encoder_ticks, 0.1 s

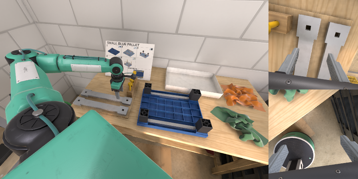R joints 91 64 -82 105 -87 98 -138, 549 -371 1045, 0 0 -100, 0 -100 0, 110. L joints 79 84 -90 126 83 -82 -22, 410 413 914, -1 -1 -100, -90 -43 1, 59. Torso joints 630. Base. Head 39 46. Camera 110 51 1424, 54 44 -72, 63 -78 0
3084,2773,1113,3244,1056,3168,475,110,2942,3004,1023,3480,2991,1118,1795,59,630,0,0,2048,2492,2569

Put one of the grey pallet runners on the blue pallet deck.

3084,2773,1113,3244,1056,3168,474,110,2929,3038,1026,3447,2989,1137,1725,59,630,0,0,2048,2491,2569
